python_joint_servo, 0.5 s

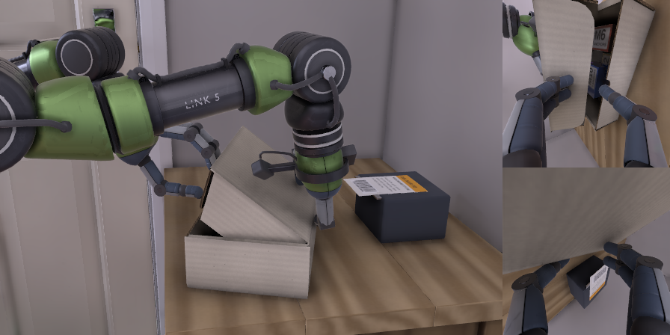R joints -7 24 77 1 -89 -75, 661 -54 88, 22 67 -70, -3 73 69, 50, tips 0 -34 145, 12 34 147, -12 33 147. L joints -29 -9 117 -1 -88 4, 503 -3 117, 79 -37 -49, -45 20 -87, 39, tips 0 28 145, 12 -27 147, -12 -30 147. Torso joints 593. Base. Camera 404 -716 377, 22 92 -33, 97 -24 0
right.servo_j([-0.128, 0.422, 1.336, 0.025, -1.562, -1.309])
right.gripper.move(0.050)
right.move_thumb(0.000, -0.034, 0.145)
right.move_index(0.012, 0.034, 0.147)
right.move_middle(-0.012, 0.033, 0.147)
left.servo_j([-0.508, -0.151, 2.039, -0.016, -1.528, 0.073])
left.gripper.move(0.039)
left.move_thumb(0.000, 0.028, 0.145)
left.move_index(0.012, -0.027, 0.147)
left.move_middle(-0.012, -0.030, 0.147)
torso.move(0.593)
base.move(0.000, 0.000, 0.000)

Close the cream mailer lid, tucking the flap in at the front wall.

right.servo_j([-0.140, 0.368, 1.404, -0.003, -1.457, -1.442])
right.gripper.move(0.048)
right.move_thumb(0.000, -0.032, 0.145)
right.move_index(0.012, 0.032, 0.147)
left.servo_j([-0.500, -0.185, 1.980, -0.010, -1.442, 0.065])
left.gripper.move(0.047)
left.move_thumb(0.000, 0.032, 0.146)
left.move_index(0.012, -0.031, 0.147)
left.move_middle(-0.012, -0.033, 0.148)
